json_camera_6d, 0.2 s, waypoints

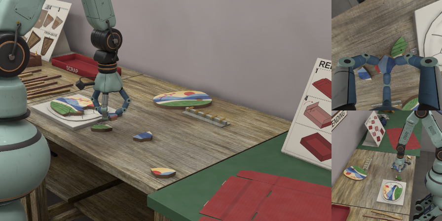R -181 18 1664, 0 94 34, 13 -34 93, 39, tips 0 -27 133, 24 14 133, -24 15 132. Base. Camera 660, 1 -94 -35
{"arm": {"position": [-0.181, 0.018, 1.664], "rotation": [-0.992, -0.047, 0.116, 0.125, -0.340, 0.932], "gripper": 0.039, "thumb": [0.000, -0.027, 0.133], "index": [0.024, 0.014, 0.133], "middle": [-0.024, 0.015, 0.132]}, "base": [0.000, 0.000, 0.000]}

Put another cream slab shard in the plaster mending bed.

{"arm": {"position": [-0.190, 0.009, 1.689], "rotation": [-0.977, 0.068, -0.202, -0.213, -0.343, 0.915], "gripper": 0.025, "thumb": [0.000, -0.019, 0.128], "index": [0.014, 0.009, 0.127], "middle": [-0.016, 0.008, 0.128]}, "base": [0.000, 0.000, 0.000]}
